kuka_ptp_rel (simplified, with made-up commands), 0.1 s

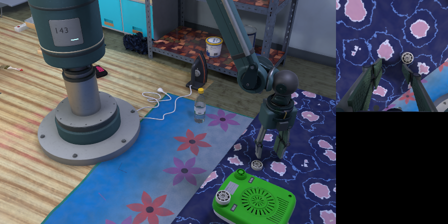R joints -48 79 149 0 90 48, 674 715 45, 0 -1 -100, 0 -100 1, 68. Torso joints 51. Camera 1523 187 951, -78 13 -61, 18 98 -2

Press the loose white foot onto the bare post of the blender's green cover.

PTP_REL {A1 -0.03, A2 -0.41, A3 -0.08, A4 0.00, A5 0.01, A6 0.03}
